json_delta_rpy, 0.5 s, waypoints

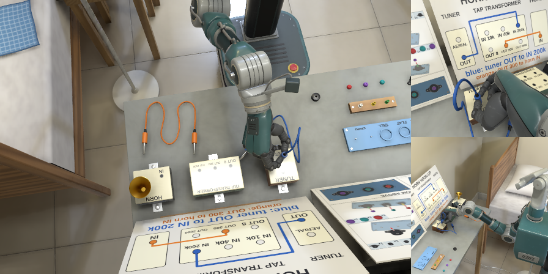R 638 -171 67, 41 56 -72, 81 -59 0, 3, tips 19 33 107, 19 57 108, 7 45 63, -10 42 56, -22 41 51. Camera 784 -353 835, -28 1 -96, 16 99 -3

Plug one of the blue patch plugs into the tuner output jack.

{"arm": {"position": {"x": -1.2, "y": 0.5, "z": -12.8}, "rotation": {"roll": 0.2, "pitch": 0.5, "yaw": 0.1}, "grip": 0.00, "thumb": {"thumb_x": 1.4, "thumb_y": 20.5, "thumb_z": -13.4}, "index": {"index_x": 3.9, "index_y": -19.5, "index_z": -13.6}, "middle": {"middle_x": 0.0, "middle_y": -0.4, "middle_z": 0.2}, "ring": {"ring_x": -0.2, "ring_y": 0.2, "ring_z": -0.1}, "little": {"little_x": 0.6, "little_y": -0.4, "little_z": 0.2}}}
